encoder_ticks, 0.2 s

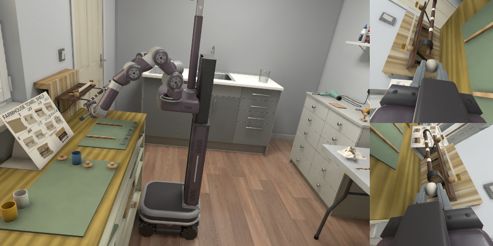R joints 36 71 17 58 -100 -84 -39, 570 -288 181, 50 85 -18, 34 0 94, 29. L joints 22 36 73 41 -85 -70 -44, 557 159 178, 57 -78 -25, -36 4 -93, 29. Torso joints 765. Base. Camera 35 1681 739, -4 -93 -37, -99 1 10
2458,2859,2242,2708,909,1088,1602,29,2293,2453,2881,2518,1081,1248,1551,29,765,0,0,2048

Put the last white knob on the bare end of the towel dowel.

2458,2865,2240,2703,908,1087,1603,0,2266,2532,2828,2469,1078,1204,1581,0,765,0,0,2048
